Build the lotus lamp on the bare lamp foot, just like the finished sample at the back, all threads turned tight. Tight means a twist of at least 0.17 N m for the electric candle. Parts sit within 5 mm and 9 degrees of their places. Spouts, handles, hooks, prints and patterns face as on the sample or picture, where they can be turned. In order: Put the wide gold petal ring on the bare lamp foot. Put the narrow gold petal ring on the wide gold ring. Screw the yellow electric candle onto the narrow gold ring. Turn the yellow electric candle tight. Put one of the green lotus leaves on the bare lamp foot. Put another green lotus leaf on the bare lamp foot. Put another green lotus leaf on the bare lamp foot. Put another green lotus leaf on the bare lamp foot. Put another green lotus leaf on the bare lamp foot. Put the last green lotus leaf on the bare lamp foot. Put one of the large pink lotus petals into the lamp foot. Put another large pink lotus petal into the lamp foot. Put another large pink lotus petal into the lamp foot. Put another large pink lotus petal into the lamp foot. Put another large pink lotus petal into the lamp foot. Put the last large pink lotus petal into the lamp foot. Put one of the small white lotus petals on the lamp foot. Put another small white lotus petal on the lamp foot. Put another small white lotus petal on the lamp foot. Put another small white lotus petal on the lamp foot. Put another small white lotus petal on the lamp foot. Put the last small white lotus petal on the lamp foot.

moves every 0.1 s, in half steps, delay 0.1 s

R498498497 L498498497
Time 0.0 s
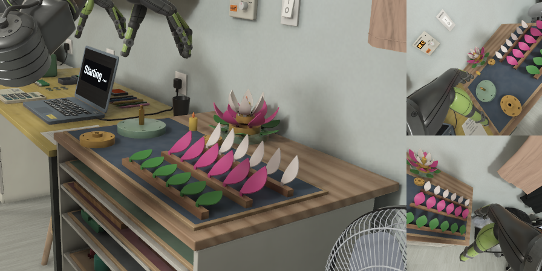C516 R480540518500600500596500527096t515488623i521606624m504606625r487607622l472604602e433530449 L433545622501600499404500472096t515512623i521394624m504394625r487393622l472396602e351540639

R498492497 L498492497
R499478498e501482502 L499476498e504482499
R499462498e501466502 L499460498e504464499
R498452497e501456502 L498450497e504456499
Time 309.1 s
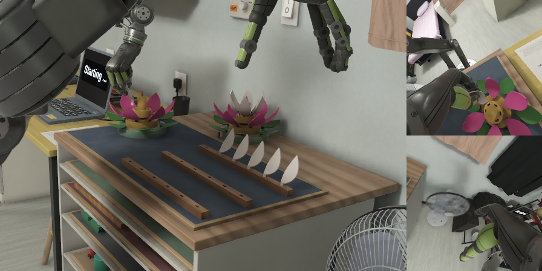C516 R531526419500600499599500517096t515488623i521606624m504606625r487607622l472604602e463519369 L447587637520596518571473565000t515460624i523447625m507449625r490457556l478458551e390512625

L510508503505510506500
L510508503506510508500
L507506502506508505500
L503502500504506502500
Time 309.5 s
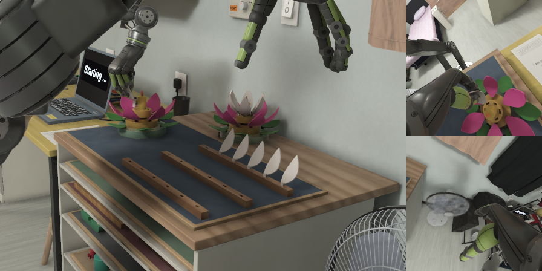C516 R531526419500600499599500517096t515488623i521606624m504606625r487607622l472604602e463519369 L449588637517597519576475560000t515460624i523447625m507449625r490457556l478458551e393514626

hold
hold
hold
hold
L500504503
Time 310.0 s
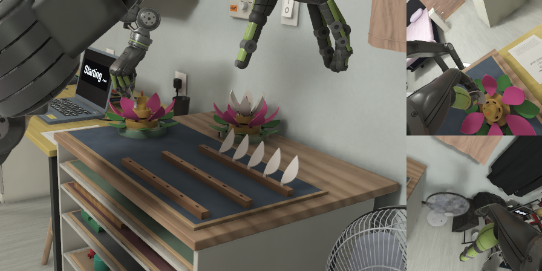C516 R531526419500600499599500517096t515488623i521606624m504606625r487607622l472604602e463519369 L449589637517596520578474557000t515460624i523447625m507449625r490457556l478458551e394515627

L500508503498502501500
L500508500
L499506498
L500506497
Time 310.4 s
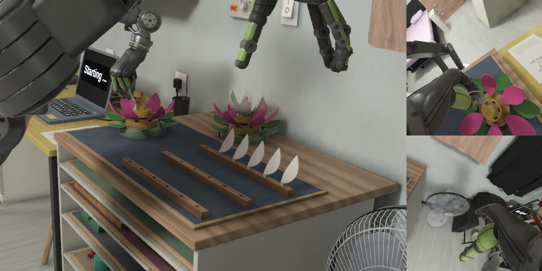C516 R531526419500600499599500517096t515488623i521606624m504606625r487607622l472604602e463519369 L450590638516597520578475557000t515460624i523447625m507449625r490457556l478458551e395515627

L500506497497498502500
L500506500492496506500t499491497i500502500
L501506502489496508500
L502504503
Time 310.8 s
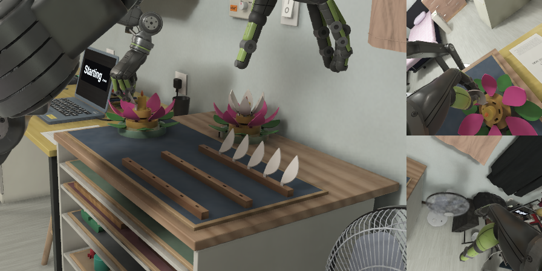C516 R531526418500600500599500517096t515488623i521606624m504606625r487607622l472604602e463519369 L449592637513598516578480559000t515460624i523446625m507449625r490457556l478458551e397517627

L502502503497498502500
L501502502i499504498m498507496
hold
hold
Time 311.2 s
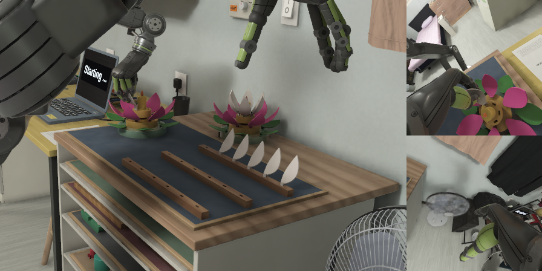C516 R531526418500600499599500517096t515488623i521606624m504606625r487607622l472604602e463519369 L449592637511599514578483561000t515459623i524446626m507449625r490457556l478458551e398518628

hold
L505500506487496512500t501483493i498509496m500511494r500501501l500501501
L510502510474492525500t503470485i497515493m499517490
L509504508476490521500t504465480i496518491m497519487
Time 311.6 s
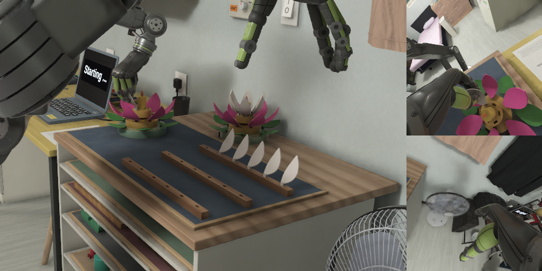C516 R531526418500600500599500517096t515488623i521606624m504606625r487607622l472604602e463519369 L450592638507599510577488562000t515459623i523447625m507449625r490457556l478458551e400520628

L505504506484488512500t504465480i495517492m496521487r499499499
L501506504489488508500m497522486l501499499
L498508501492488506500
L498512501497490502500
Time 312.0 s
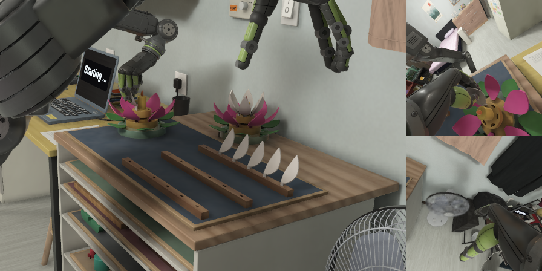C516 R531526418500600499599500517096t515488623i521606624m504606625r487607622l472604602e463519369 L451593638495600496572507569000t515457623i526448625m506448626r490457556l478459551e409526628

L498514501498494501500
L498516501i493515492m497524484
L500518503
L500516503i495517491m497524483
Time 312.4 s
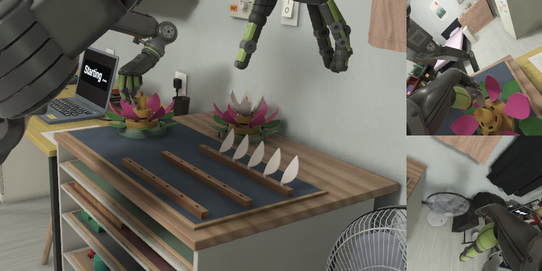C516 R531526418500600500599500517096t515488623i521606624m504606625r487607622l472604602e463519369 L450594638494600493568509572000t514457622i525448625m506447627r489457556l478458551e409527628

L498512501i499519490
Lt507468482i499520490m497525483
hold
Li497518491
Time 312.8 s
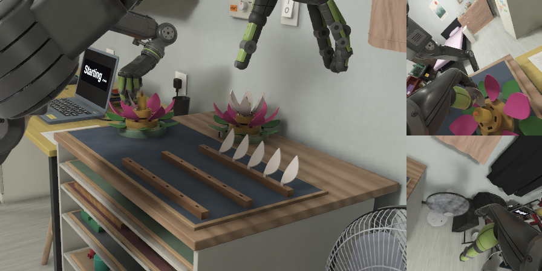C516 R531526418500600500599500517096t515488623i521606624m504606625r487607622l472604602e463519369 L450595638494600494568508573000t514457622i523448625m507447626r489457556l478458551e409527628

R500498503
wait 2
L500510503t505475488i499515493m498520487
L500508503t502491497i500505498m499507496
L498504501t500501500i500499500m500499500
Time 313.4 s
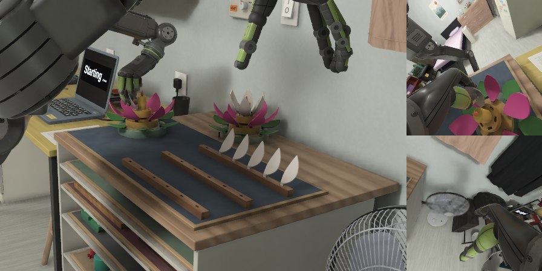C516 R531526418500600500599500517096t515488623i521606624m504606625r487607622l472604602e462519369 L450595638494600494568508572000t513457622i521447625m506447627r489457556l478458551e409527628

L497502502t500503500i499497500m500497500
L497500502t500505500i500496500m500496500
L497498500502500499500t501513501i500490500m500489498r500502503l500502504
L495492496505502494500t502515502i501489500m500489498r500501503l500501503
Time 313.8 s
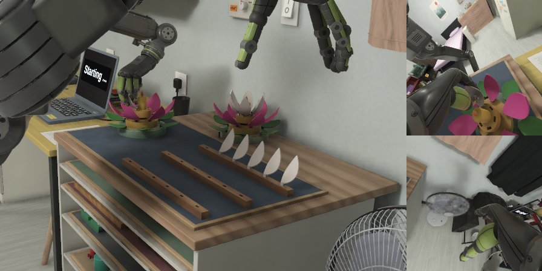C516 R531526419500600499599500517096t515488623i521606624m504606625r487607622l472604602e462519369 L450595638494600493568509572001t513459622i521443625m506443627r489457556l478458551e409527628

L492484493512504489500t502509502i502495500m500495499r500502507l501502505
L490476490520506480500t501502501r500500504l500500503
L489470486524508475500m500502500r500500504l500500503
L492458486525506474500r500500502l500500502
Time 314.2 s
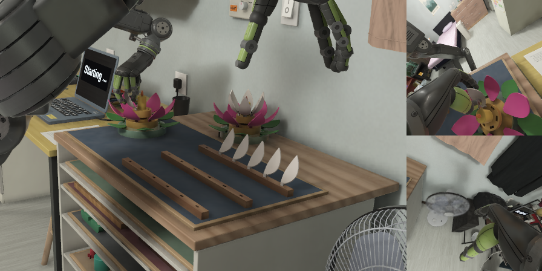C516 R531526419500600499599500517096t515488623i521606624m504606625r487607622l472604602e462519369 L449592638503600503571496571023t515472624i523435625m506434625r490459562l478460556e402521628

L496450488525500474500r500500502
L505456486518488481500l501500501
L516470485510480490500r500501501l501500501
L527486482505470496500
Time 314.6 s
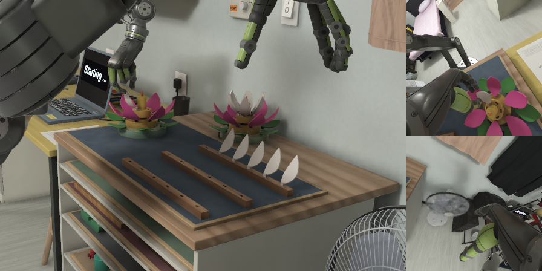C516 R531526418500600499599500517096t515488623i521606624m504606625r487607622l472604602e463519369 L449583636520596521567471568021t515471624i524435625m506435625r490459565l478460558e390511625

L537498480502462499500r500501501l500501501
L545504474500452500500
L553506470500444500500
L559506466502436499500
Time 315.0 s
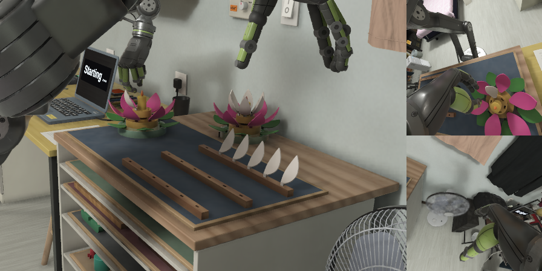C516 R531526419500600499599500517096t515488623i521606624m504606625r487607622l472604602e463519369 L457582631515595528544468584021t515471624i524435625m506435625r490460566l478461559e393513626

L564506462503428500500
L568508461503426500500
L568508461503426500500
L568506461503424500500
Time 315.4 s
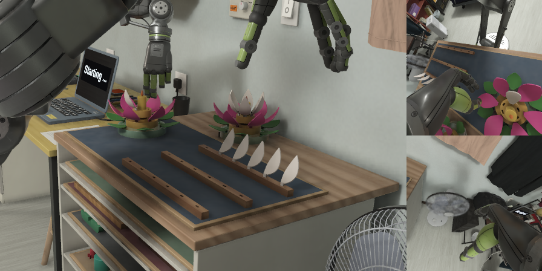C516 R531526419500600499599500517096t515488623i521606624m504606625r487607622l472604602e462519369 L471584624498595533497467594021t515471624i524435625m506435625r490460566l478461559e401520628

L570506463502424499500
L568508464502426499500
L568508464503426500500e549520498
L568506464503424500500
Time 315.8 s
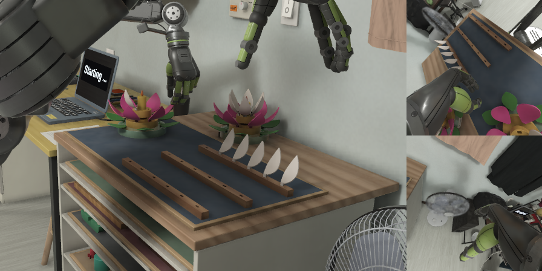C516 R531526419500600499599500517096t515488623i521606624m504606625r487607622l472604602e462519369 L486586615480594527446466577021t515471624i524435625m506435625r490460566l478461559e411526628

L566506465503424500500
L564508465501424502500
L565506464501424502500
L566506465501426502500
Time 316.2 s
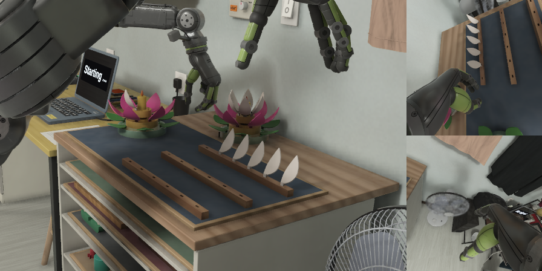C516 R531526418500600499599500517096t515488623i521606624m504606625r487607622l472604602e462519369 L501588607467593513413464535021t515471624i524435625m506435625r490460566l478461559e423531627

L563506468501426502500
L557506470503432500500
L551506472502438499500
L542504476500448500500
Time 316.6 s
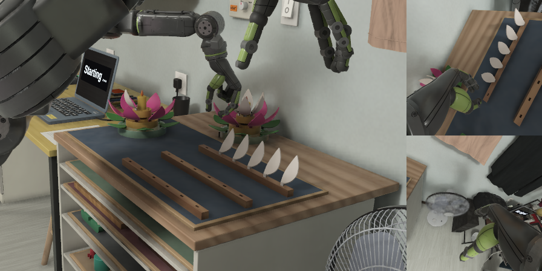C516 R531526418500600499599500517096t515488623i521606624m504606625r487607622l472604602e462519369 L515589598463593494408463485021t515471624i524435625m506435625r490460566l478461559e437536622

L536504481500456500500
L528502484500466500500
L519502488500474500500
L512506493500484500500
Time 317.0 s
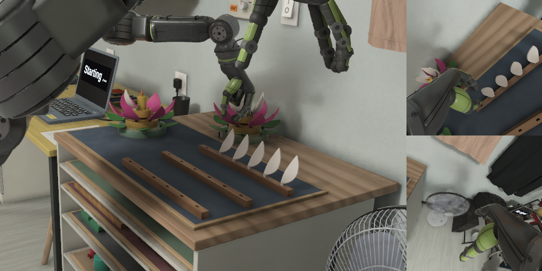C516 R531526418500600499599500517096t515488623i521606624m504606625r487607622l472604602e462519369 L524591593467593481419462455021t515471624i524435625m506435625r490460566l478461559e446539617

L505512496500492500500
L500510500e504496499
L498506501e503496500
hold
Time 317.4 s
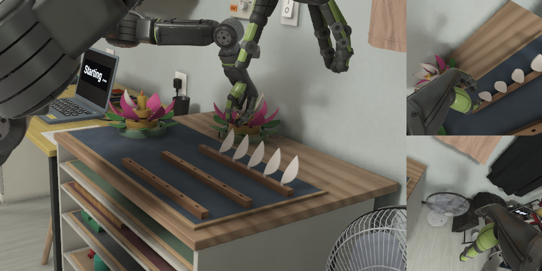C516 R531526418500600499599500517096t515488623i521606624m504606625r487607622l472604602e462519369 L526593592469593479423462448021t515471624i524435625m506435625r490460566l478461559e449540616

L497500500
hold
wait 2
L497506500500498500500
L497518500499498498500
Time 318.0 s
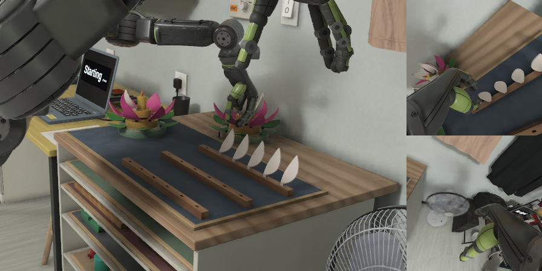C516 R531526418500600499599500517096t515488623i521606624m504606625r487607622l472604602e462519369 L526594592469593479423462448021t515471624i524435625m506435625r490460566l478461559e449540616

L496530501499498498500
L494538499
L495538496499498498500
L495532496
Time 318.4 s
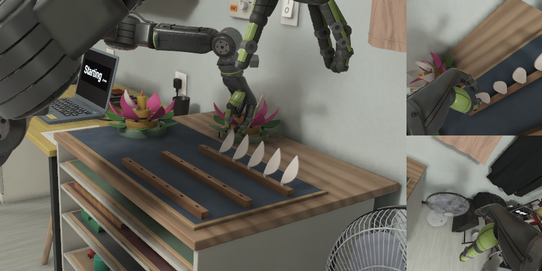C516 R531526418500600499599500517096t515488623i521606624m504606625r487607622l472604602e462519369 L526600592470593478424463447021t515471624i524435625m506435625r490460566l478461559e448542616

L492526496
L492522496
L493516498
L495510496
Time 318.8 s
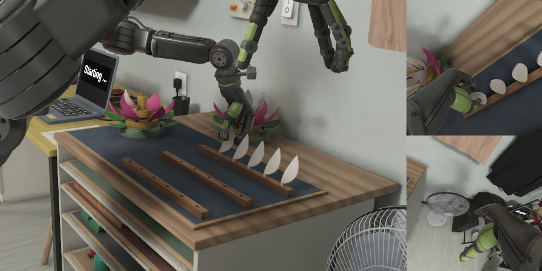C516 R531526418500600499599500517096t515488623i521606624m504606625r487607622l472604602e462519369 L525606591470593477424463447021t515471624i524435625m506435625r490460566l478461559e447545615

hold
hold
L498498501
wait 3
Lt500495500i500504500m500505500
hold
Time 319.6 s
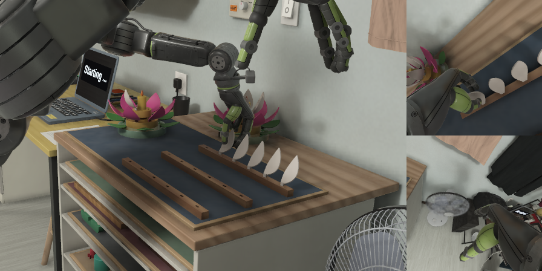C516 R531526418500600499599500517096t515488623i521606624m504606625r487607622l472604602e462519369 L524608591470593477424463447020t515471624i524436625m506435625r490460566l478461559e447546615

Lt500495500i500504500m500505500
Lt500496500i500504500m500505500
Lt500496500i500504500m500505500
L498498501500500503500t500496500i500505500m500505500
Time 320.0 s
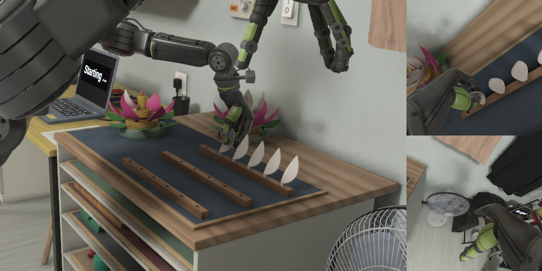C516 R531526418500600499599500517096t515488623i521606624m504606625r487607622l472604602e462519369 L524608591470593477424463447008t515464624i524441625m506442625r490460566l478461559e447546615

Lt500496500i500505500m500505500
Lt500495500i500505500m500505500
Lt500500499i500505500
Lt500496498i500501499m500502498
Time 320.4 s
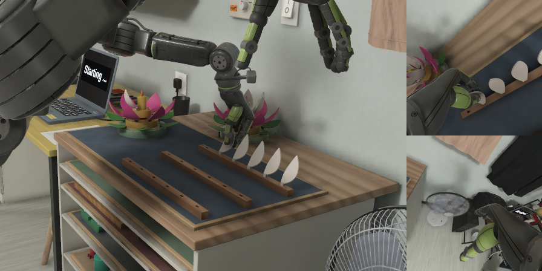C516 R531526418500600499599500517096t515488623i521606624m504606625r487607622l472604602e462519369 L524608591469592477424462447000t515461625i524447626m506448626r490460566l478461559e447546615

L497496500t501491496i499502498m500503497r500500497l501499498
L497490500t501488496
L498474501502500496500t501490497r500500497l501499497
L495458504504502492500i499503499m499504498r500500497
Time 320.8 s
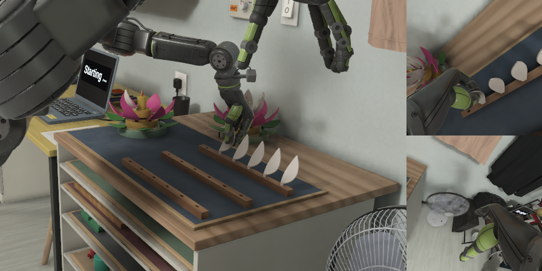C516 R531526418500600499599500517096t515488623i521606624m504606625r487607622l472604602e462519369 L524606591470593478424463447000t515459623i523447625m507447625r490460563l479460557e447545615

L489440506504508495500t500493498l500500498
L481430512502514496500t500495499r500500497l500500498
L472440519500524497500m500503499l500500498
L462458523500534500500i500503499r500499497l500499498
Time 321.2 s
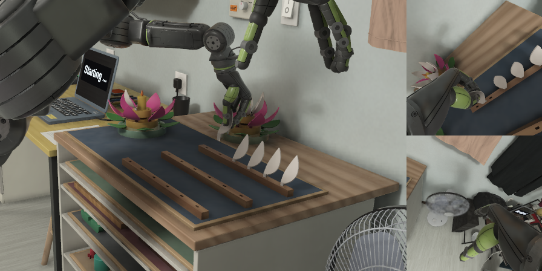C516 R531526418500600500599500517096t515488623i521606624m504606625r487607622l472604602e462519369 L522594593472594482418467453000t515460624i523447625m506448625r490460560l479460555e443541618

L452470529500544500500l500499498e448470527
L441478534500552497500
L430480543500560497500
L420478547499568498500r500499499l500499499
